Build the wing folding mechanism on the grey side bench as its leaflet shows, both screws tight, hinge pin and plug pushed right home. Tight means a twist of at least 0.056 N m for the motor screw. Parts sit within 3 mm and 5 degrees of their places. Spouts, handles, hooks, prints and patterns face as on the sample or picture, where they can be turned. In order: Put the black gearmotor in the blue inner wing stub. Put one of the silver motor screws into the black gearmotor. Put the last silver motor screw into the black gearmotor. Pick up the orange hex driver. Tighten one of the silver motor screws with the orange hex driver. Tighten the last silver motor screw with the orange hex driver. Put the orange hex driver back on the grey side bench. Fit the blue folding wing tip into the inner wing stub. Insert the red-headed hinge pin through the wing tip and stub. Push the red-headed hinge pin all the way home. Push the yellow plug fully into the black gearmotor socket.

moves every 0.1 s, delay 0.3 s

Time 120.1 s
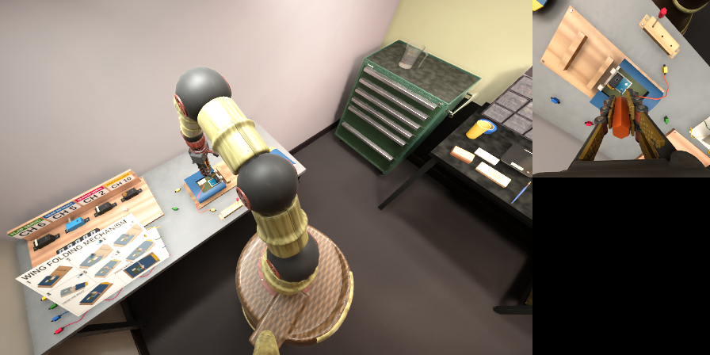C558 R425726398498600500505500400021e467575344

R501500499501499501500
R501500498501510501500
R501500498500512500500
R501500498500508500500
hold
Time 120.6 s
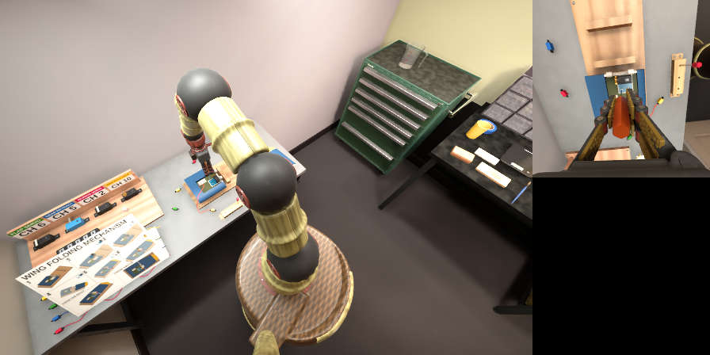C558 R425726398498600500551501414021e467575344

hold
hold
hold
R501501497500523500500
R501501496500547500500
R501502496500555500500
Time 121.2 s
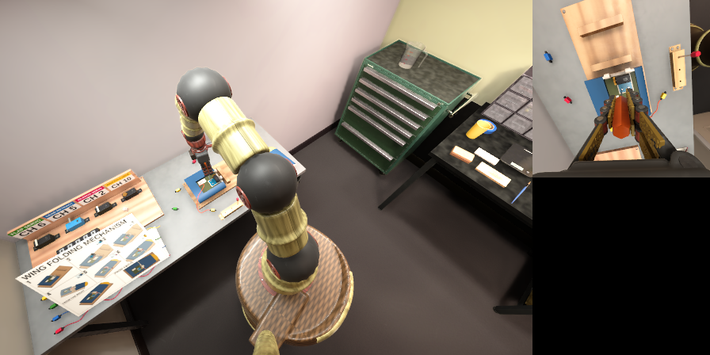C558 R425726398498600500543501410021e467576344

R501502496499555500500
R500502496499556501500
R500502496500556500500
R500502496500556500500
R499502496500556500500
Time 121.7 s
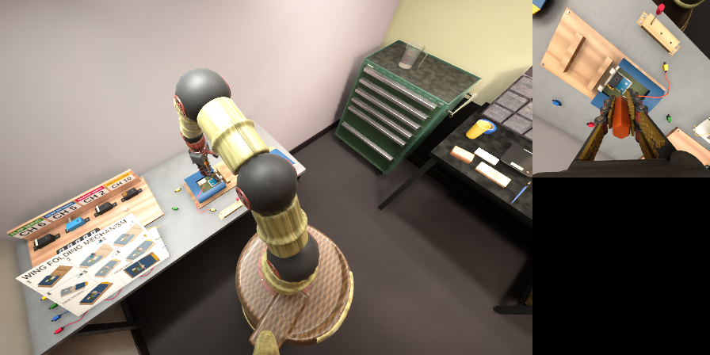C558 R425726398498600502459501409021e466575344

R499502497500556500500
R499502498499556501500
R499502498499556501500
R499502499500556500500
R499502499500556500500
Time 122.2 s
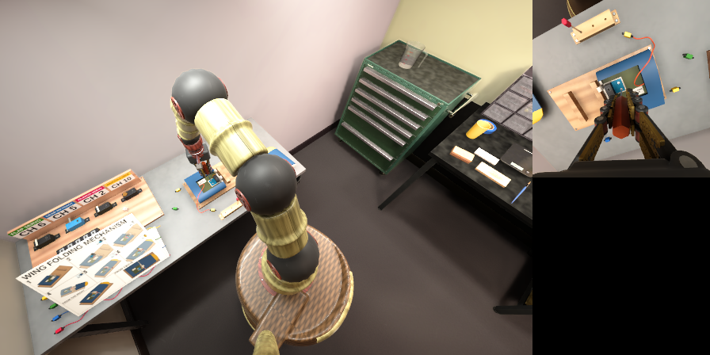C558 R424726397501600503400501490021e465575343

R498499501500555500500
R499499501500555500500
R500499501501555501500
R501499501501555501500
R501499501501556500500
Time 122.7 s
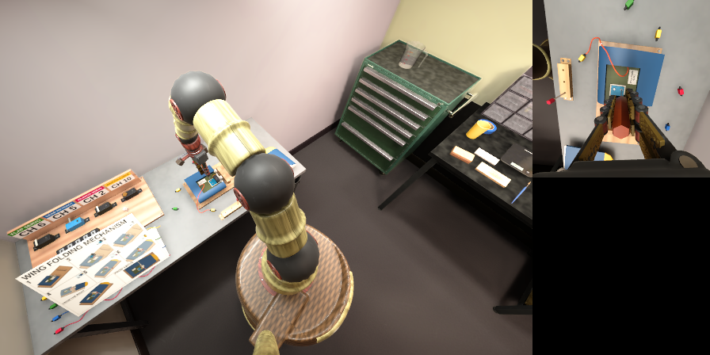C558 R423727397503600500442501582021e464577343

R501499501500556499500
R501498501500551500500
R501498500500532500500
hold
R501498498500496500500
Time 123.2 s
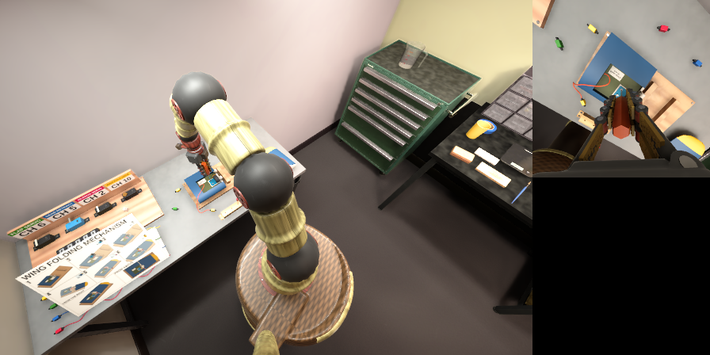C558 R423727398502600499542500591021e464578344

hold
hold
hold
hold
R501498499500505500500
